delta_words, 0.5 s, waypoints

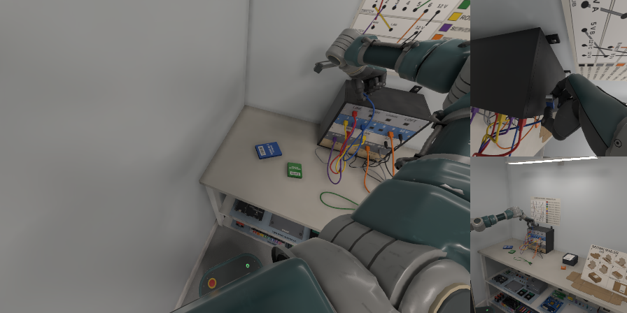R 464 369 499, 40 76 -51, 79 -1 61, 0, tips 17 37 105, 19 55 108, 6 45 63, -10 43 56, -22 42 51. Base. Camera 632, 0 82 57, 100 0 0

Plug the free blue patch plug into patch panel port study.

R left 1 down 3 away 1 tipaway 0t501511495i503488493m500500500r500500500l501499501
